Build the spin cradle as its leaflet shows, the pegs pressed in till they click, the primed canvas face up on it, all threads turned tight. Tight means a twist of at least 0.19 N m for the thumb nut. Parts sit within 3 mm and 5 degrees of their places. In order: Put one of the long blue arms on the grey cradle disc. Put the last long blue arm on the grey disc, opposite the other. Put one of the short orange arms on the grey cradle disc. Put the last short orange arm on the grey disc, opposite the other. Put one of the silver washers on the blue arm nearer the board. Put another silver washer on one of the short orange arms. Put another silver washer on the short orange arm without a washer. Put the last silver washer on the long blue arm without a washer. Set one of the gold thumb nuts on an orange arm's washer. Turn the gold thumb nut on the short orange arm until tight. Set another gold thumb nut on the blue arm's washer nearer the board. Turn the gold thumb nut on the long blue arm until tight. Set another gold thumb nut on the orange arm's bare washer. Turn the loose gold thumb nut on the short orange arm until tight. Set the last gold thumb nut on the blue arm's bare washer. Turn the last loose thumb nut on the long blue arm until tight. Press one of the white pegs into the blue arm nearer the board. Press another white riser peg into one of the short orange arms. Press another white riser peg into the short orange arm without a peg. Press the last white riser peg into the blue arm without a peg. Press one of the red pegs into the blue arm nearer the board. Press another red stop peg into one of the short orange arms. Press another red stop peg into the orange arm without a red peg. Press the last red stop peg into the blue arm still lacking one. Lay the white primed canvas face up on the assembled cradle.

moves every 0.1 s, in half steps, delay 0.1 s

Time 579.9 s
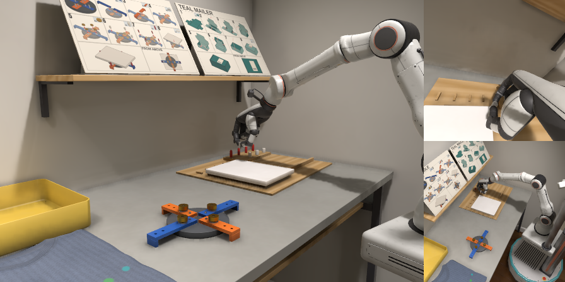C510 R528564583477597489454499589001t525550654i526581656m509563589r486561579l469559572e627469486

R483480382499494498500
R483484382499494498500
R484488379497494499500
R483494377
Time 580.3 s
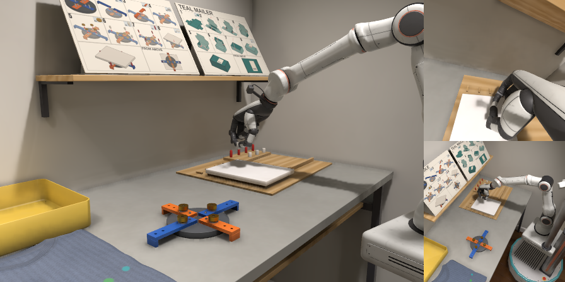C510 R524560557477597489451499587001t525550654i526581656m509563589r486561579l469559572e634464473

R483500377497494499500
R484504379497494499500
R484508379497494499500
R482512380
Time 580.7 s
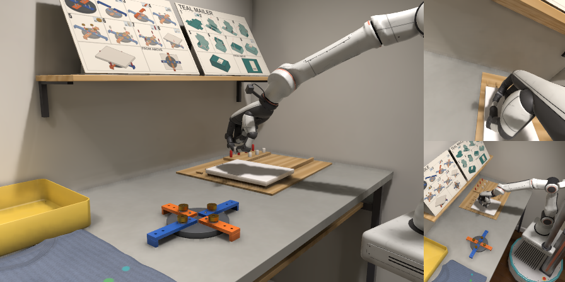C510 R520560530478597488448499586001t525550654i526581656m509563589r486561579l469559572e640462464

R483518382497494499500
R482522380
R484526379497494499500
R485526381
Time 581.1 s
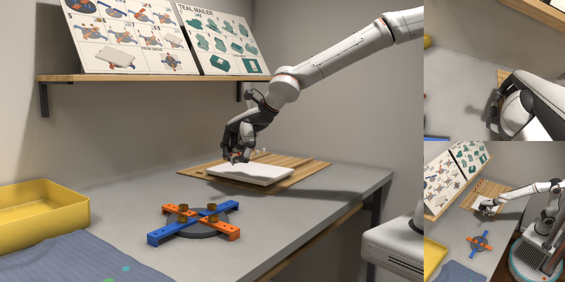C510 R515564504478597487446499584001t525550654i526581656m509563589r486561579l469559572e642462461

R484526383498494501500
R484528388
R489538408496496500500
R493546435496496500500
